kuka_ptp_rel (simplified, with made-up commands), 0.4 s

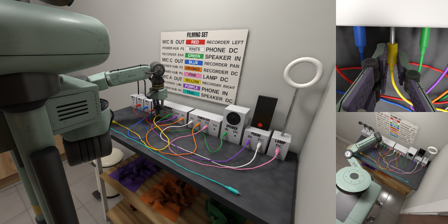R joints -72 100 76 104 -100 -96 -36, 700 154 903, 10 0 -100, 3 -100 0, 13. Torso joints 584. Base. Camera 59 -414 1252, 73 58 -37, 63 -78 3

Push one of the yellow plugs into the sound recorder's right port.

PTP_REL {A1 3.17, A2 0.82, A3 1.47, A4 -4.75, A5 0.25, A6 0.61, A7 1.65}
GRIP(0.0)
